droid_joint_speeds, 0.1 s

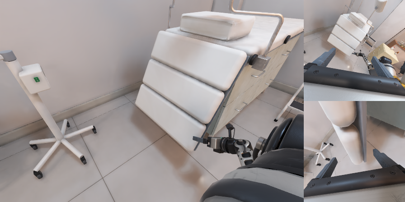R joints -14 15 53 69 -101 52 -54, 300 -565 381, 82 -6 -57, -34 -85 -39, 110. L joints 76 36 -15 107 -70 88 14, 384 108 1023, 17 -92 -37, -91 -28 29, 110. Torso joints 122. Camera 107 -54 1008, 61 -49 -62, -63 -78 0

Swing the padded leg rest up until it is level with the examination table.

[0.21, 0.07, -0.11, -0.28, -0.02, -0.11, -0.11, 0.00, 0.00, 0.00, 0.00, 0.00, 0.00, 0.00, 0.00, 0.00, 0.000]
